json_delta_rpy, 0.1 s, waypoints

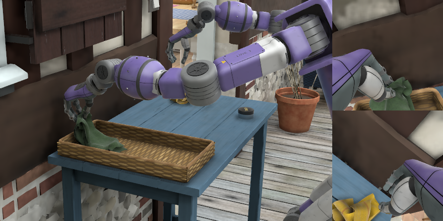R 650 -296 933, 0 0 -100, 100 10 0, 27, tips 15 26 124, 21 68 125, 4 68 125, -13 69 122. L 721 307 882, 19 -27 -94, -97 -21 -13, 3, tips 15 -31 125, 22 -49 125, 4 -50 127, -13 -48 122. Base. Camera -190 1675 1450, 39 -86 -32, -91 -41 1

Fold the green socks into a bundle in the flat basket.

{"right": {"position": {"x": -0.2, "y": 0.8, "z": 0.2}, "rotation": {"roll": -0.1, "pitch": -0.2, "yaw": 0.3}, "thumb": {"thumb_x": -0.1, "thumb_y": -0.7, "thumb_z": 0.0}, "index": {"index_x": -0.1, "index_y": 0.7, "index_z": -0.1}, "middle": {"middle_x": -0.2, "middle_y": 0.7, "middle_z": 0.1}, "ring": {"ring_x": 0.1, "ring_y": -0.8, "ring_z": 0.0}}, "left": {"position": {"x": -13.8, "y": 0.6, "z": 0.2}, "rotation": {"roll": 0.2, "pitch": -3.0, "yaw": -7.0}, "grip": 0.00, "thumb": {"thumb_x": 2.7, "thumb_y": -24.3, "thumb_z": -8.0}, "index": {"index_x": -1.9, "index_y": 10.4, "index_z": -4.2}, "middle": {"middle_x": 0.4, "middle_y": 8.2, "middle_z": -4.5}, "ring": {"ring_x": 0.2, "ring_y": 0.8, "ring_z": -0.4}}, "base": {"forward": -0.4, "left": 0.1, "turn_left": 0.0}}
